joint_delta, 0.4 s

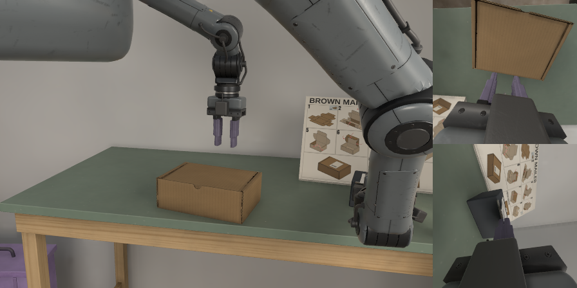R joints 52 28 -115 44 49 -13 4, 724 -268 82, 98 20 -7, 6 1 100, 0. L joints 100 8 -127 71 -59 20 -9, 578 92 165, 1 0 -100, -27 96 0, 34. Torso joints 618. Base. Camera -185 -451 376, 78 59 -23, 61 -79 2

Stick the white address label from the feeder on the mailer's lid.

R563616482759519427387499 L501501500502500500500500 B500500500
